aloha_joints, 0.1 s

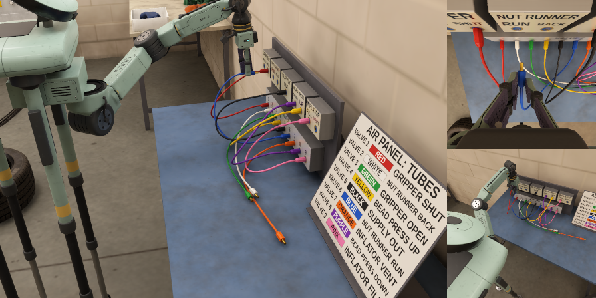R joints -55 112 72 70 -105 -109 -22, 779 151 239, 9 -1 -100, 0 -100 1, 14. Torso joints 617. Base. Camera 431 -1401 800, 14 86 -49, 98 -18 -4
[-0.953, 1.956, 1.252, 1.227, -1.832, -1.897, -0.385, 0.12, 0.617, 0.000, 0.000, 0.000]

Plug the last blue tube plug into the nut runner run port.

[-0.865, 1.933, 1.309, 1.096, -1.765, -1.860, -0.312, 0.00, 0.617, 0.000, 0.000, 0.000]
